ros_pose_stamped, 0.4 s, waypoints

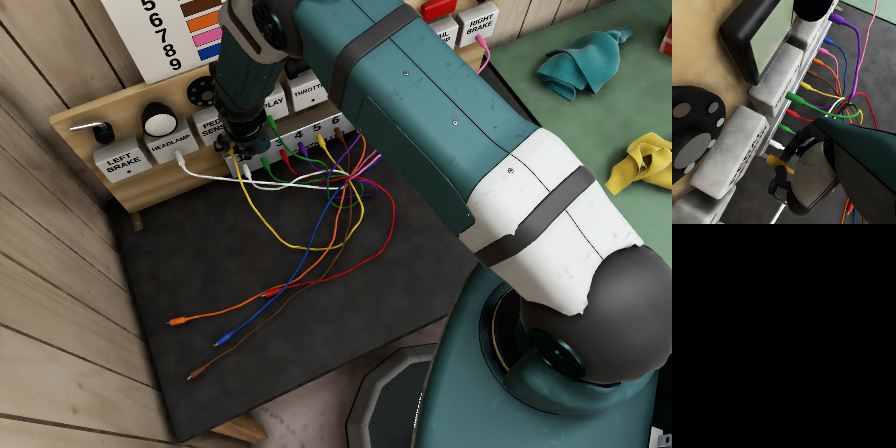R 627 -239 178, 67 26 -70, -52 -51 -68, 0, tips 19 35 106, 20 56 108, 6 45 62. Base. Camera 188 181 990, 21 -39 -90, -92 -39 -4
pose: {position: {x: 0.6275, y: -0.2393, z: 0.1782}, orientation: {x: -0.828, y: 0.406, z: -0.263, w: 0.284}}
gripper: {position: 0.0004}
thumb: {thumb_x: 0.0190, thumb_y: 0.0354, thumb_z: 0.1064}
index: {index_x: 0.0195, index_y: 0.0562, index_z: 0.1080}
middle: {middle_x: 0.0065, middle_y: 0.0452, middle_z: 0.0617}
base: {forward: 0.0000, left: 0.0000, turn_left: 0.000}

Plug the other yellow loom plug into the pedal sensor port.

pose: {position: {x: 0.6347, y: -0.2466, z: 0.1769}, orientation: {x: -0.837, y: 0.387, z: -0.262, w: 0.285}}
gripper: {position: 0.0000}
thumb: {thumb_x: 0.0202, thumb_y: 0.0445, thumb_z: 0.1022}
index: {index_x: 0.0205, index_y: 0.0479, index_z: 0.1029}
middle: {middle_x: 0.0064, middle_y: 0.0453, middle_z: 0.0615}
base: {forward: 0.0002, left: -0.0001, turn_left: 0.000}
